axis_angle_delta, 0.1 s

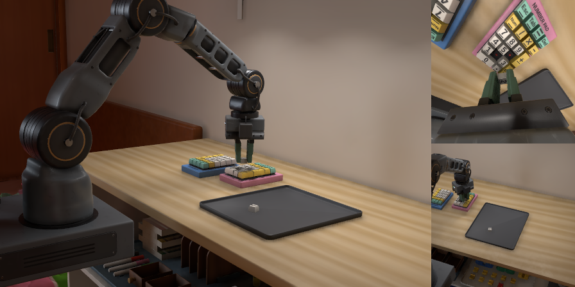R 552 26 75, 0 0 -100, 84 -54 0, 17. Base. Camera -307 -1103 407, 55 81 -21, 83 -56 2

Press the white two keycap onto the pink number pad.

position: 0.7 1.9 -0.3; rotation: 0.00 0.00 1.00 21.5; gripper: 1.4
base: 0.0 0.0 0.0
